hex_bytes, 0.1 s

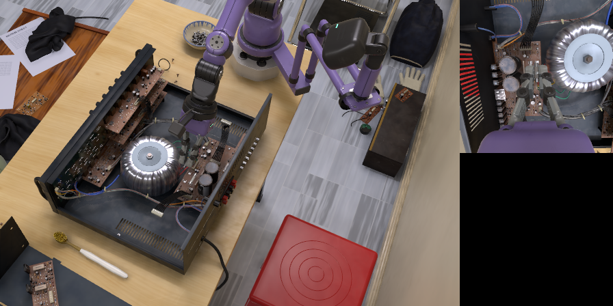R -35 990 621, -19 90 -40, -90 0 43, 5. Camera 1105, 5 84 54, 100 -5 0

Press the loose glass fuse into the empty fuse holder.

7E980183280C8017E8FFF
